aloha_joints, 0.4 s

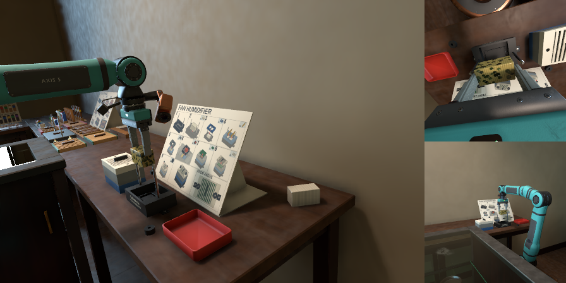R joints -5 -17 107 0 90 0, 483 35 181, 0 0 -100, -9 100 0, 79. Camera 250 -765 407, 50 82 -27, 84 -54 -10
[-0.083, -0.291, 1.865, 0.001, 1.564, -0.005, 0.72]

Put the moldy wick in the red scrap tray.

[0.032, -0.277, 1.634, 0.001, 1.786, -0.119, 0.63]
